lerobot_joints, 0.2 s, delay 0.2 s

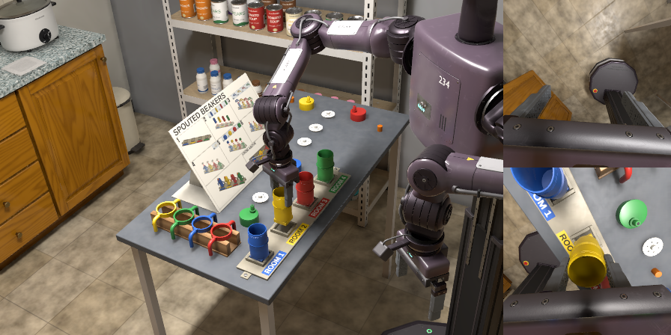R joints 76 59 -100 106 -70 -13 118, 416 -273 129, 0 -1 -100, 29 -96 1, 51. L joints 143 76 -141 133 -83 9 142, 342 311 299, 0 0 -100, 0 -100 0, 110. Torso joints 894. Base. Camera 823 997 1183, -20 -79 -58, -95 30 -8
{"right_j1.pos": 76.3, "right_j2.pos": 59.5, "right_j3.pos": -100.4, "right_j4.pos": 105.9, "right_j5.pos": -70.3, "right_j6.pos": -13.1, "right_j7.pos": 118.1, "right_grip.pos": 46, "left_j1.pos": 143.0, "left_j2.pos": 75.6, "left_j3.pos": -141.1, "left_j4.pos": 132.9, "left_j5.pos": -82.7, "left_j6.pos": 9.0, "left_j7.pos": 142.4, "left_grip.pos": 100, "t1.pos": 894.2, "forward.pos": 0.0, "left.pos": 0.0, "turn_left.pos": 0.0}

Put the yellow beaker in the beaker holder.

{"right_j1.pos": 75.6, "right_j2.pos": 59.2, "right_j3.pos": -100.5, "right_j4.pos": 105.1, "right_j5.pos": -69.6, "right_j6.pos": -13.2, "right_j7.pos": 117.7, "right_grip.pos": 41, "left_j1.pos": 142.9, "left_j2.pos": 75.3, "left_j3.pos": -141.1, "left_j4.pos": 132.7, "left_j5.pos": -82.6, "left_j6.pos": 9.1, "left_j7.pos": 142.4, "left_grip.pos": 100, "t1.pos": 894.1, "forward.pos": 0.0, "left.pos": 0.0, "turn_left.pos": 0.0}
